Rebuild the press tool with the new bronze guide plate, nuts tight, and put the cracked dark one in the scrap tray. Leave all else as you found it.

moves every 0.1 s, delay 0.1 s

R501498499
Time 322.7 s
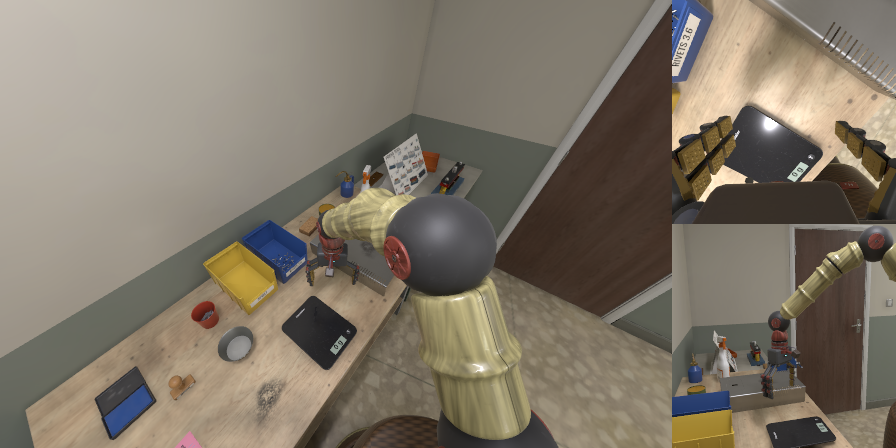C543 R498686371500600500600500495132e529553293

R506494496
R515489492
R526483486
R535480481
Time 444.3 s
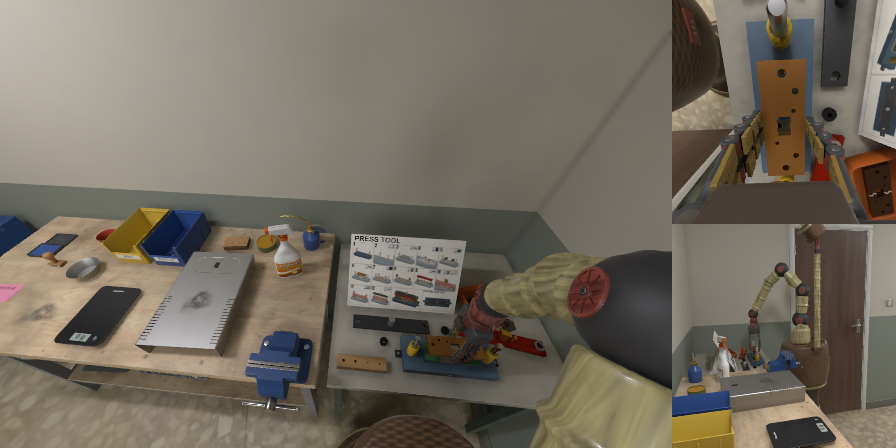C543 R596704325500600500509500600057e565550271

R500496499
R499501499
R499506498500500499500
R499508498
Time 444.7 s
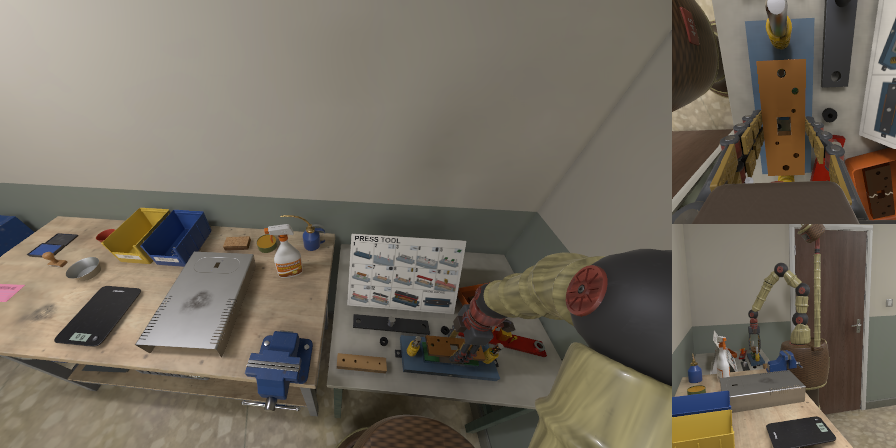C543 R595706325500600500510500600057e566551272

R499507499
R500505499
R500502499
hold
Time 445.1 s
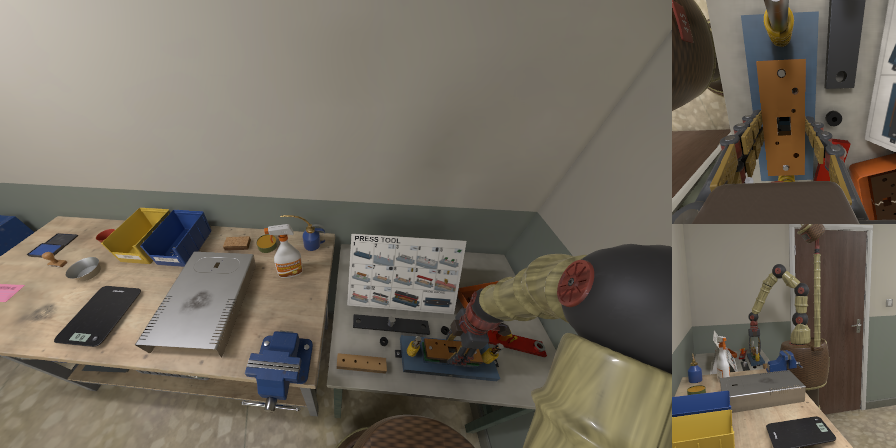C543 R596711325500600500509500600057e567553275

R499496499
hold
hold
R500498500
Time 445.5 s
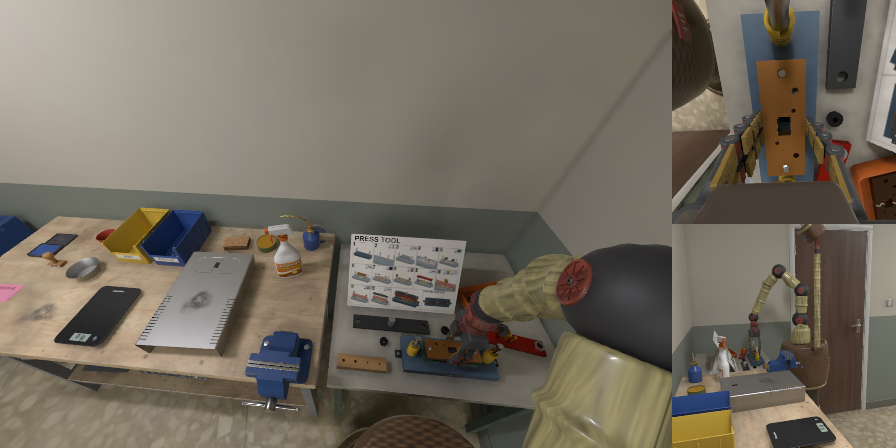C543 R595711325500600500510500600057e568553275

R500502500
R500504499
R500503499
hold
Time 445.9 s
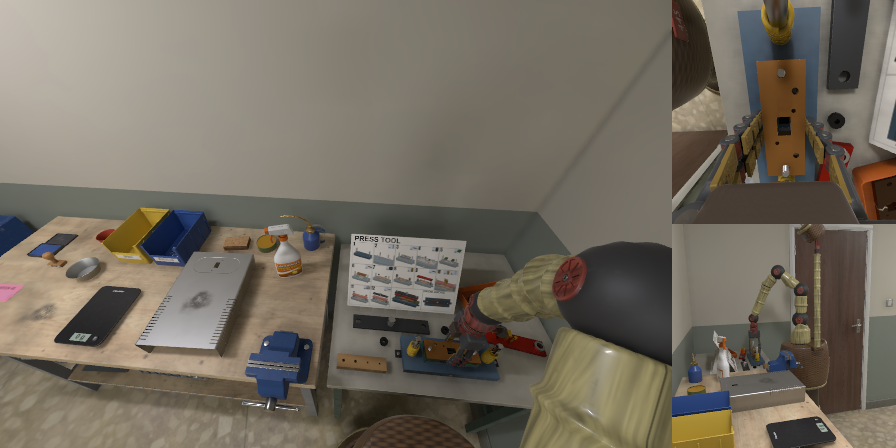C543 R596714325501600500510500600057e569555277

R499497499
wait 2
R499499499501500500515
hold
R499498499
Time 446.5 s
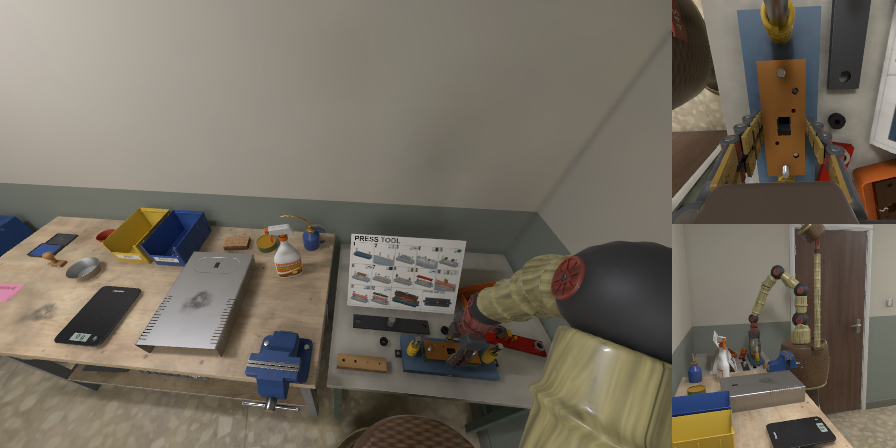C543 R596714325501600500510500600057e569555278

R499498499500500500500
hold
hold
hold
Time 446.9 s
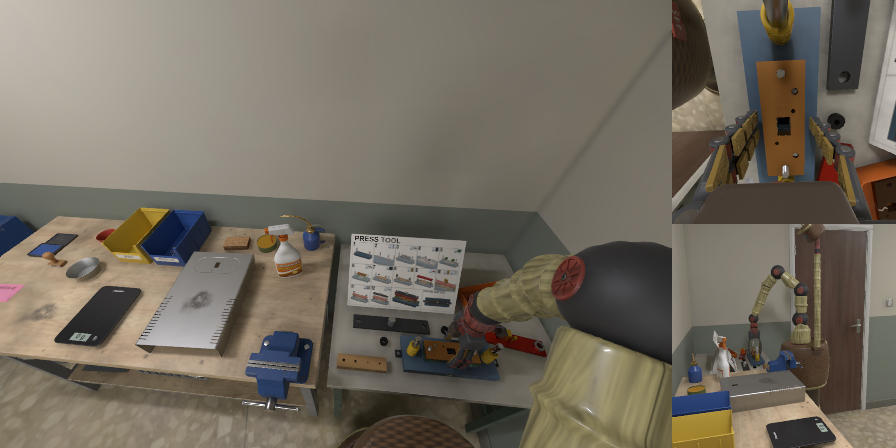C543 R596714325501600500510500600072e569555278

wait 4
R500498498
hold
hold
hold
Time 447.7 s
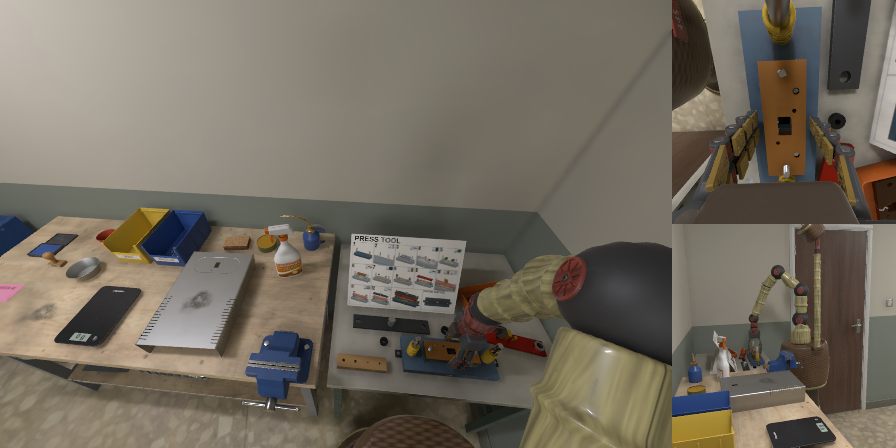C543 R596714325501600500510500600072e569555277

R499488500
R497475500
R491462501
R483457502
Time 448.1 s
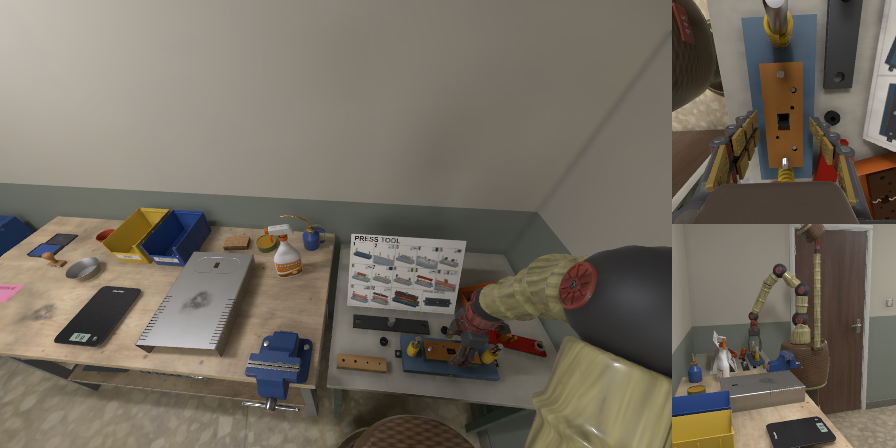C543 R595707325501600500510499600072e566552274

R473459506
R463466509
R455476511
R451484512500500501471
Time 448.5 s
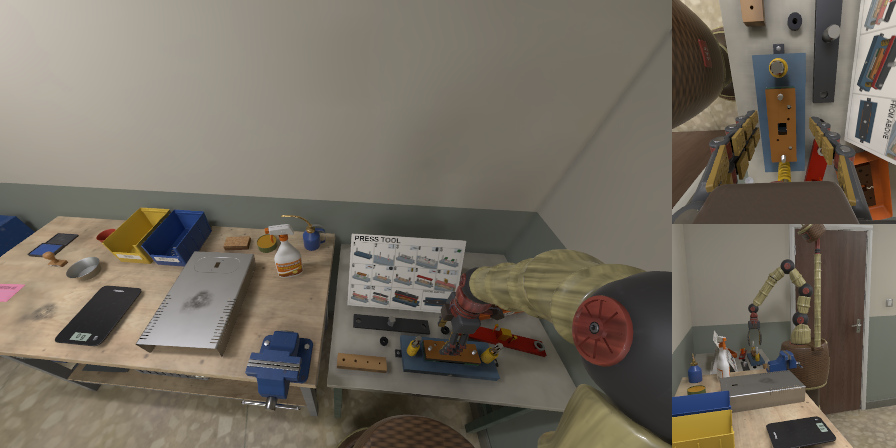C543 R582691329502600501510499600072e557546263

R449491512
R449496512
R451504512
R455513511
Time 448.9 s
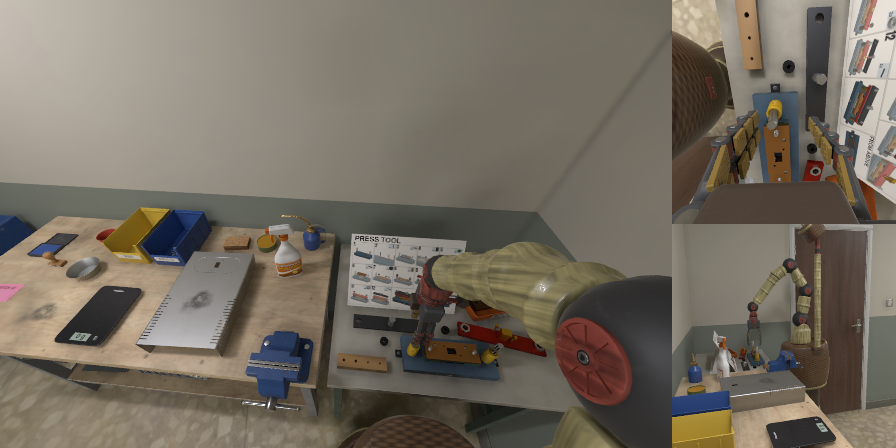C543 R561688334502600500510500600067e552544261

R463525509
R472535506
R482543503
R490544501
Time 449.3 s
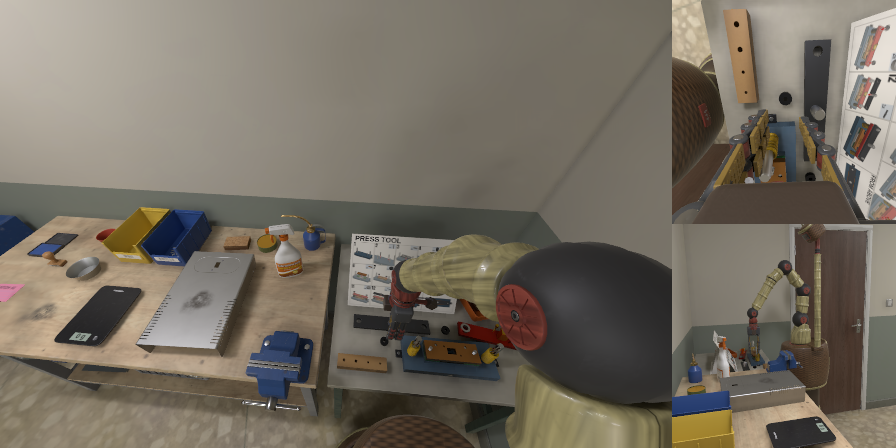C543 R546700338502600500510500600043e548548271

R496537499
R499526499
R501513498
R501504498
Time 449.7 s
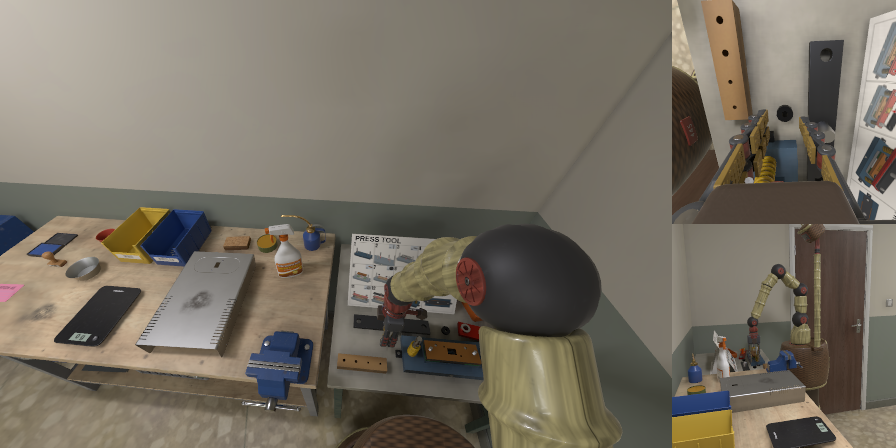C543 R544715338501600500510500600043e547555283

hold
hold
hold
hold
R502499500
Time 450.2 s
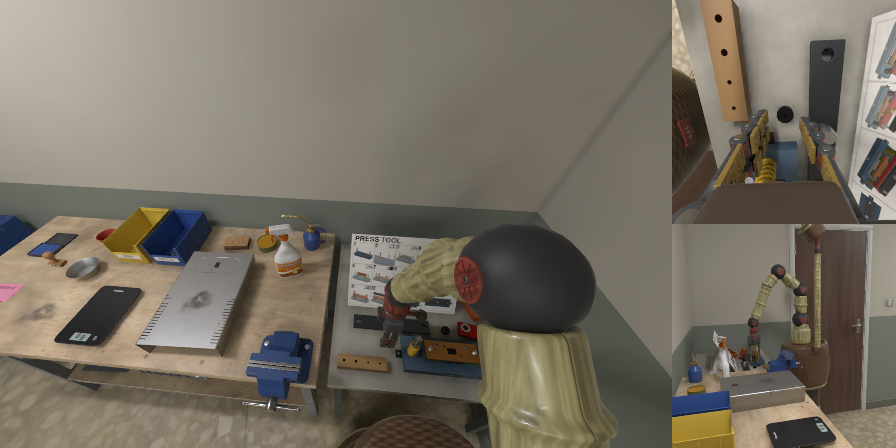C543 R544715338500600500510500600043e547556285

hold
hold
hold
R501508499
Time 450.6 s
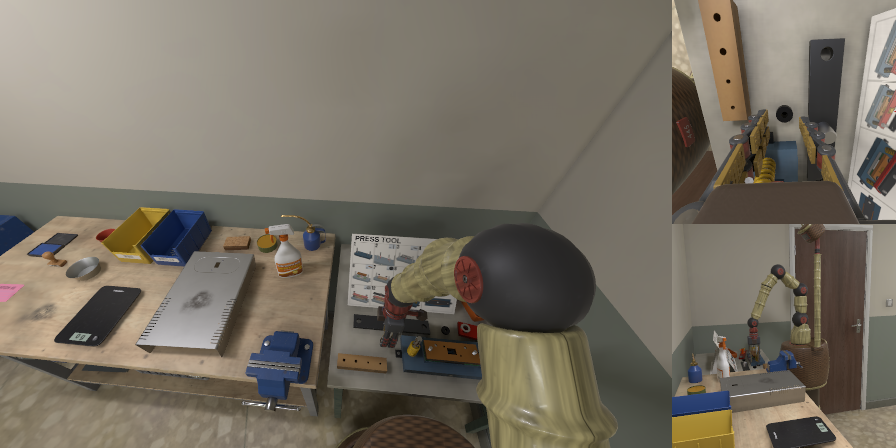C543 R545716338500600500510500600043e547556285

R500518499
R500522499500500501500
R500518501500500501473
R501511499
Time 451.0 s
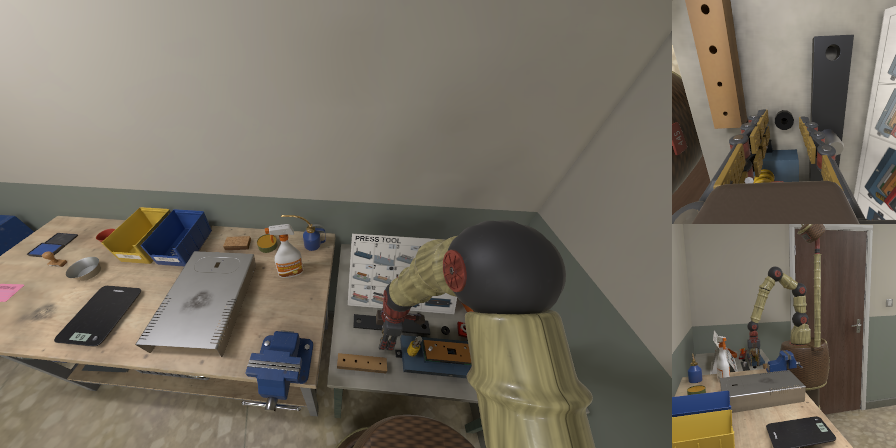C543 R545723338500600500510500600043e547560290

R501504499501500500500
hold
hold
R501498499
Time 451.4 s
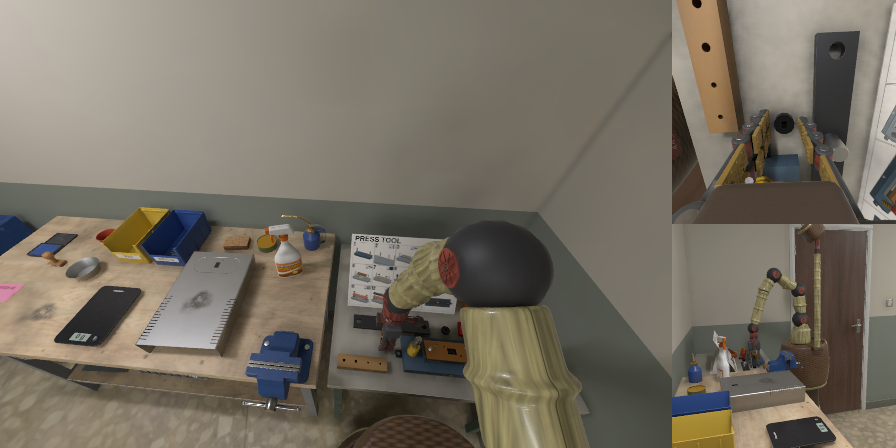C543 R545725338500600501510499600036e547562293

hold
hold
hold
R501491499
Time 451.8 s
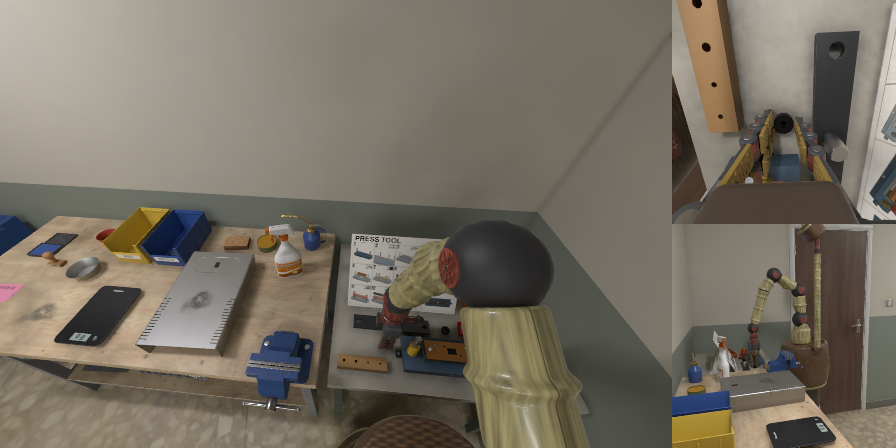C543 R545725338500600500510500600027e547562293

R501483499
R501480499
R501483498
R501489499
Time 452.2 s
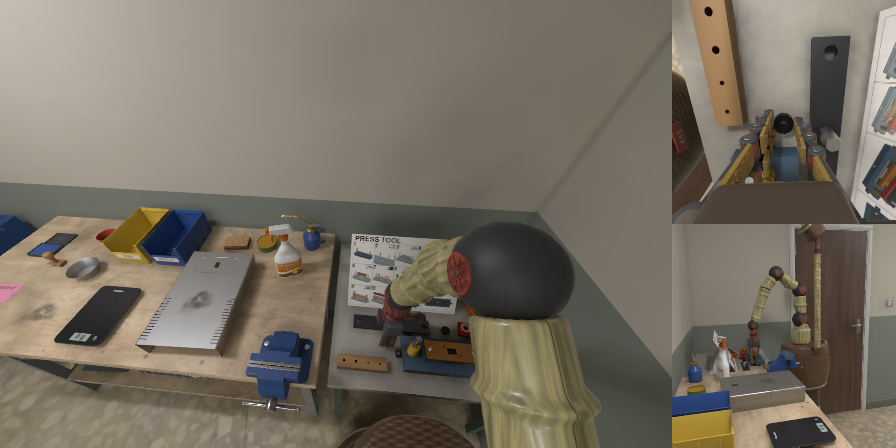C543 R545719338500600501510499600027e547559288

hold
hold
hold
R500487499
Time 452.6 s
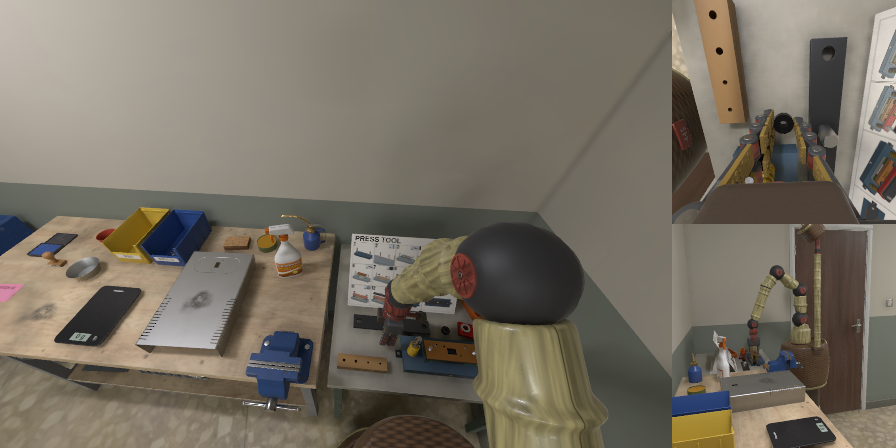C543 R545718338500600500510500600027e547557287

R501475498
R503462497500498500500
R507454496500494500500
R515452495499487500500
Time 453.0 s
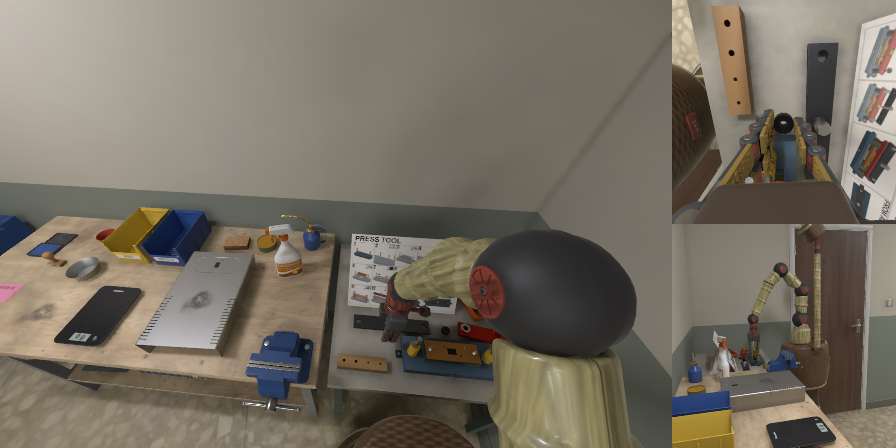C543 R545706338500600501507499600027e548552279

R524456492499479500500
R534464490499470500500
R541471486499463499500
R545481484499459499500
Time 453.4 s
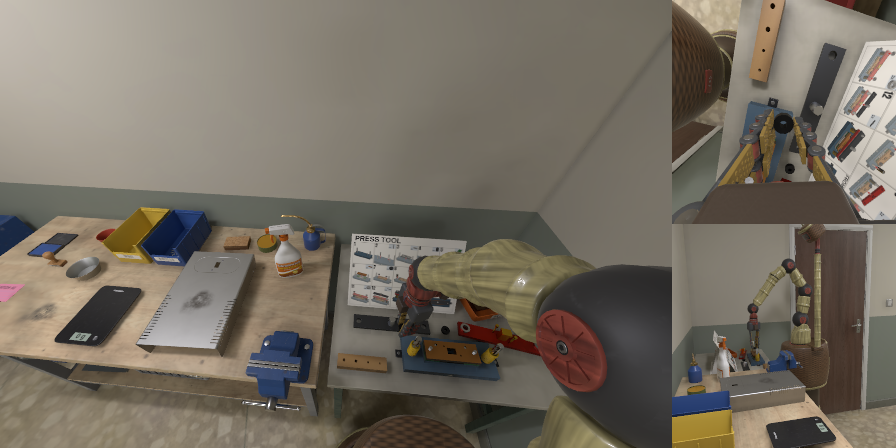C543 R556689334499600501472499596027e551545263

R545491484500459499500
R539503486500464499500
R532514489499472498500
R522526492499480498500
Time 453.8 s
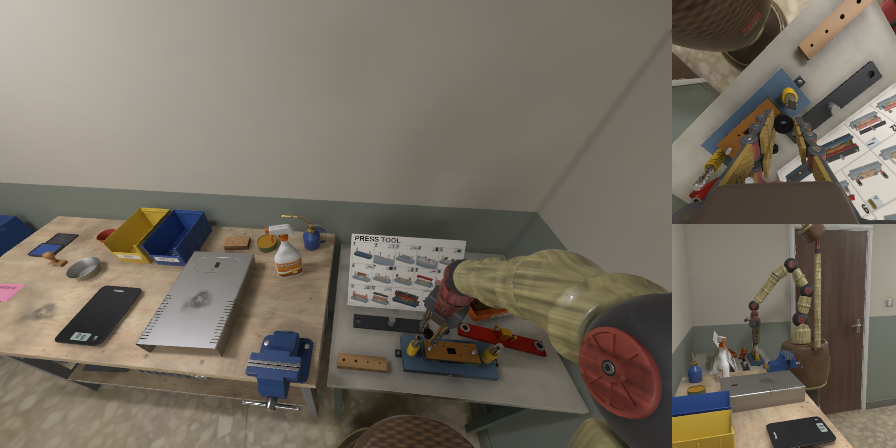C543 R573688329499600501426498567027e553544258

R515533495500486499500
R508531496
R503524497501497499500
R500512497
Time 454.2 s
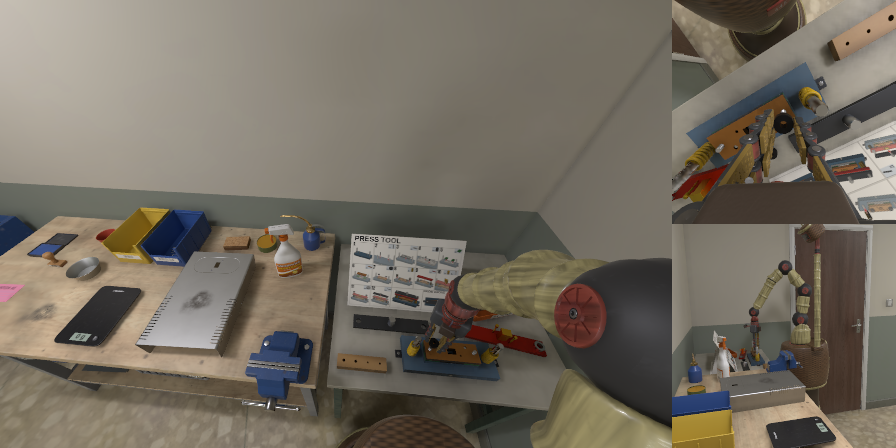C543 R578701327500600500416500554027e558547266

R500503498500500500500
R500499499
hold
hold
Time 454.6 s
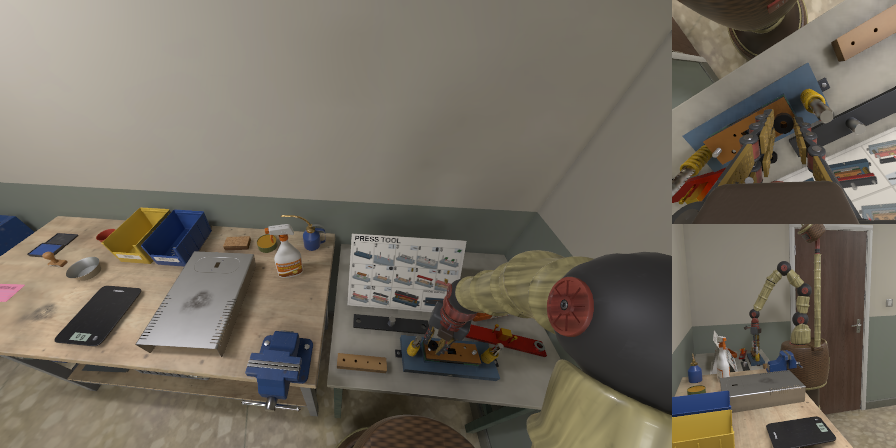C543 R579703327500600500416500554027e559549269

hold
R499504499
R499510499
R500512499
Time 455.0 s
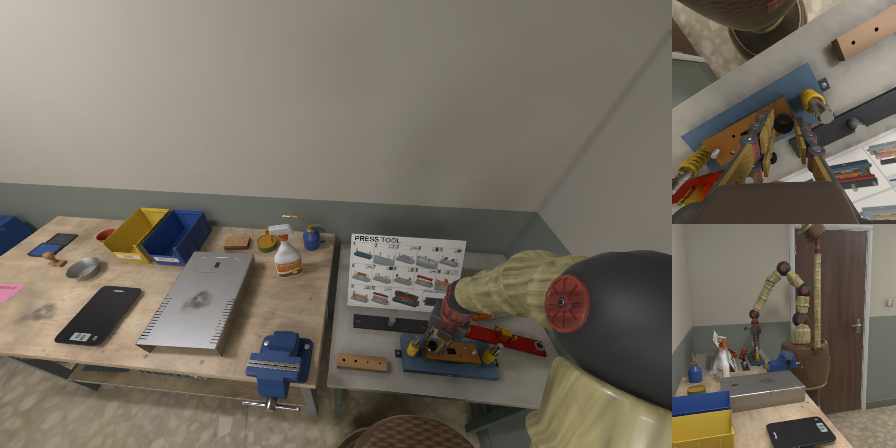C543 R578704327500600500416500554027e559549270

R501509499
R501504499
hold
hold
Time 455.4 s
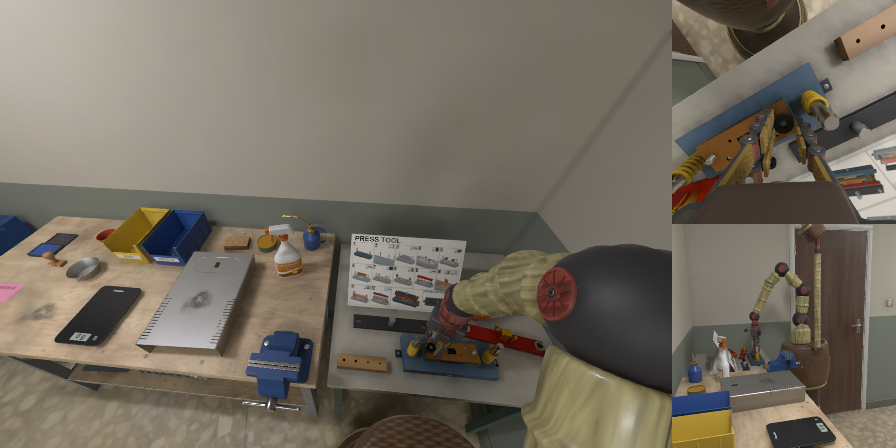C543 R578708327500600500416500554027e560551273

R501501499500522500500
R501501499500545500500
R501501499500555499500
R501501499500556499500
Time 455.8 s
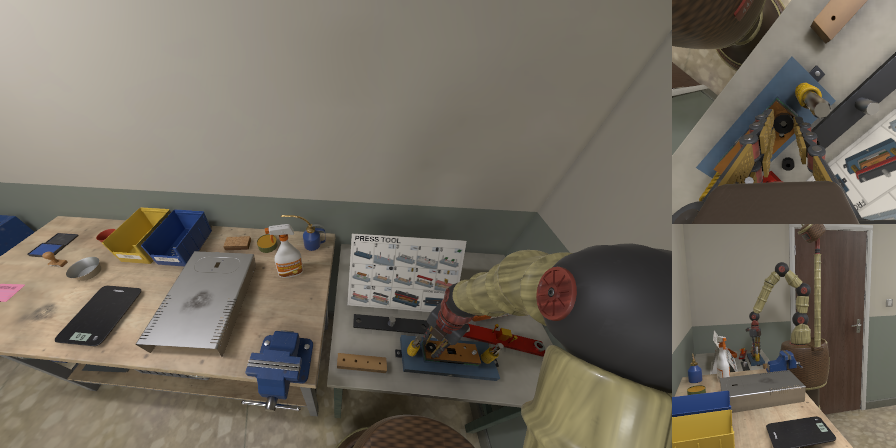C543 R578708327500600500445500583027e560551273

R501501499500556500500
R501501499500556500500
R500501499500555500500
R500501499500555500500
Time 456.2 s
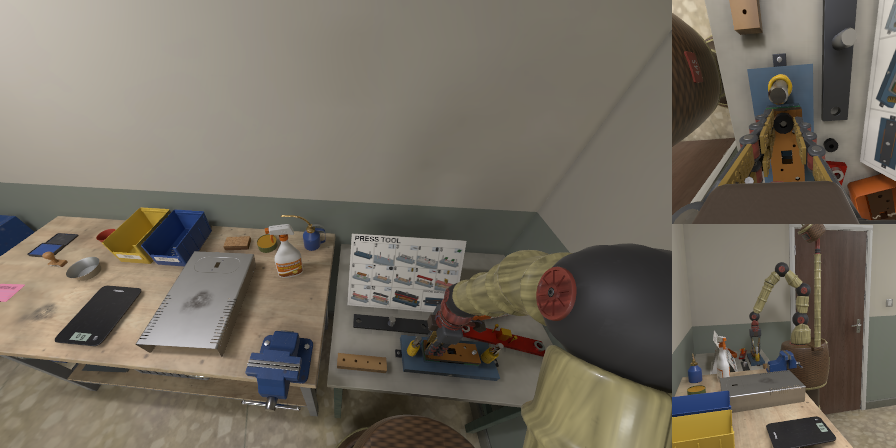C543 R579708327500600500523500597027e560551273

R500501499500556500500
R500501499500556500500
R500501499500556500500
R500501500500556500500
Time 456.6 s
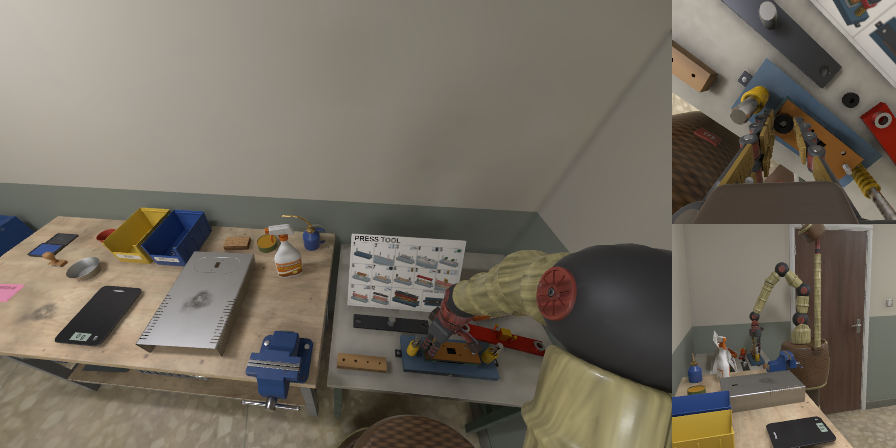C543 R578708327500600500587500550027e560551273

R500501500500556500500
R500501500500556500500
R500501500500556500500
R500501500500556499500
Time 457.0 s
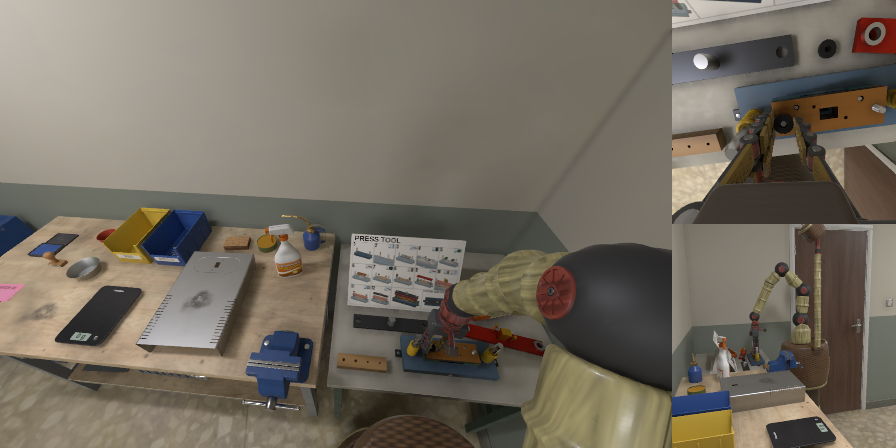C543 R578708327500600500595500470027e560551274

R500500500501556499500
R500500500501556500500
R500500500501556500500
R501500500500555500500
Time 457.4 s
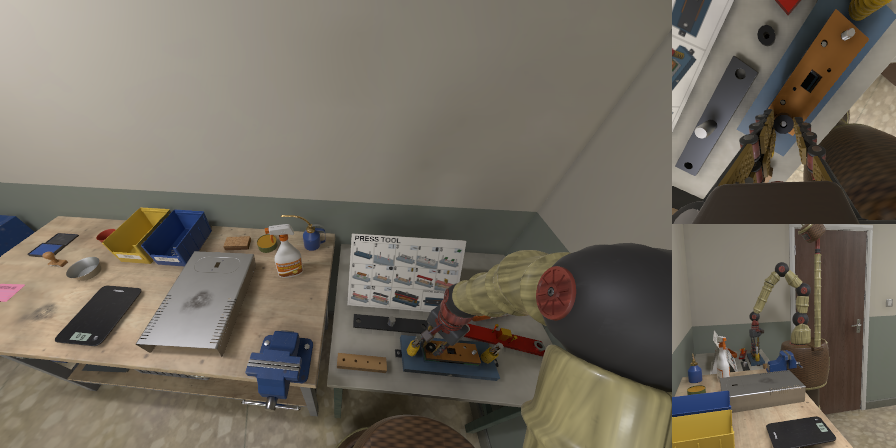C543 R578708327500600500543500410027e560551274

R501500500501555500500
R501500500501556499500
R501500500500556499500
R501500500500556500500
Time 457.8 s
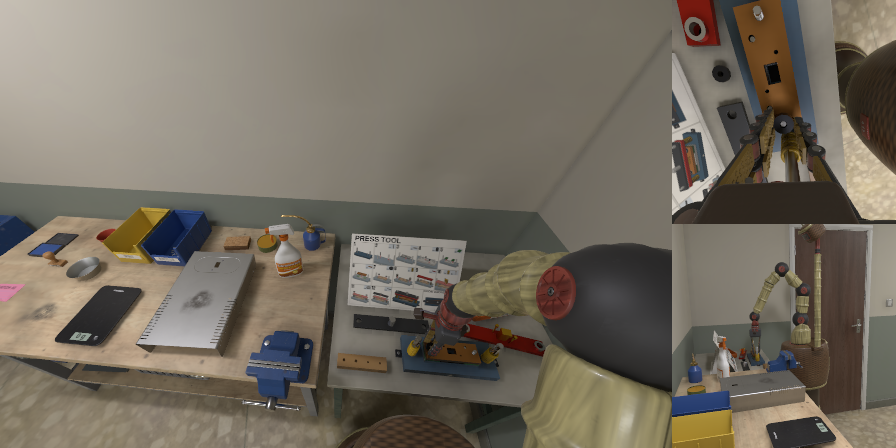C543 R578708327500600500464500407027e560551274

R501500500501556500500
R501500500501552500514
R502500500500535500507
R502500500500515499500
